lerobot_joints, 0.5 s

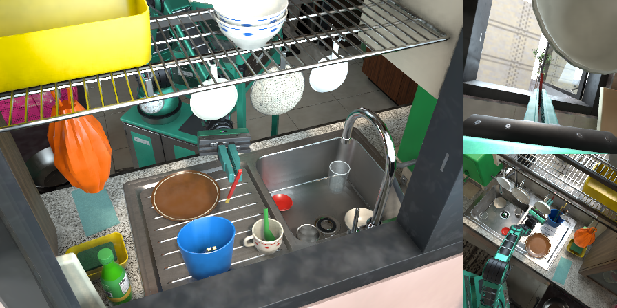R joints -58 26 2 106 32 -46 -165, 798 560 1155, 79 61 12, 60 -80 9, 7. Camera 1413 881 1835, -66 -35 -66, -45 89 -3
{"j1.pos": -58.0, "j2.pos": 26.1, "j3.pos": 1.6, "j4.pos": 106.0, "j5.pos": 31.9, "j6.pos": -46.1, "j7.pos": -165.5, "grip.pos": 5}

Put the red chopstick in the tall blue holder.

{"j1.pos": -56.4, "j2.pos": 29.9, "j3.pos": -2.6, "j4.pos": 103.0, "j5.pos": 29.6, "j6.pos": -55.0, "j7.pos": -164.8, "grip.pos": 0}
